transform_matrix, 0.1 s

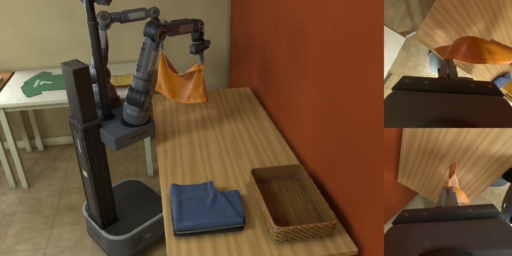R 515 -199 371, 17 0 -99, -99 0 -17, 4. L 515 173 372, 0 -26 -97, 0 -97 26, 2. Base. Camera -872 -1664 1111, 57 65 -50, 74 -67 -3
right matrix: 0.004 -0.986 0.168 0.515 -1.000 -0.005 -0.002 -0.199 0.003 -0.168 -0.986 0.371; gripper: 0.004
left matrix: 1.000 0.000 0.004 0.515 0.001 -0.966 -0.259 0.173 0.004 0.259 -0.966 0.372; gripper: 0.002
base: 0.000 0.000 0.000

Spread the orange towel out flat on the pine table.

right matrix: 0.001 -0.986 0.169 0.515 -1.000 -0.002 -0.002 -0.199 0.003 -0.169 -0.986 0.371; gripper: 0.000
left matrix: 1.000 0.001 0.004 0.516 0.002 -0.966 -0.260 0.173 0.003 0.260 -0.966 0.372; gripper: 0.001
